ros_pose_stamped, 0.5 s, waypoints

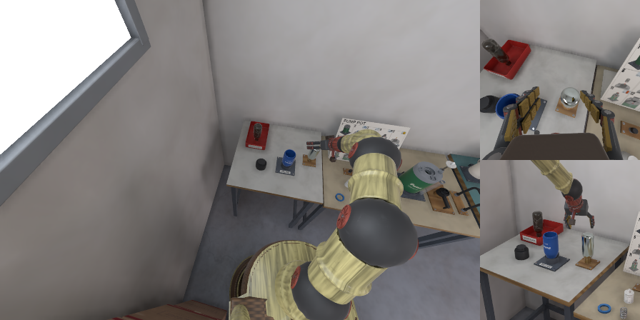R 760 -280 998, 61 10 -79, 15 -99 -1, 89. Camera 51 187 1903, 55 0 -83, 0 -100 0
pose: {position: {x: 0.7597, y: -0.2802, z: 0.9984}, orientation: {x: -0.942, y: -0.069, z: -0.326, w: 0.029}}
gripper: {position: 0.0895}

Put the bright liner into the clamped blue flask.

pose: {position: {x: 0.7398, y: -0.3132, z: 0.9953}, orientation: {x: -0.943, y: -0.047, z: -0.328, w: 0.020}}
